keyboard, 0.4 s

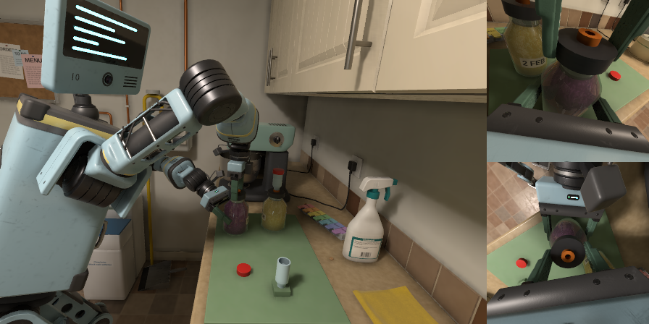R -2 327 776, -1 100 1, 24 -1 97, 60. L -2 411 777, 77 42 -48, -53 0 -85, 86. Base. Camera 478, 2 27 96, 100 -6 0

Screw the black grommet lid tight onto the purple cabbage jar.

R> e44 x4 L> x10
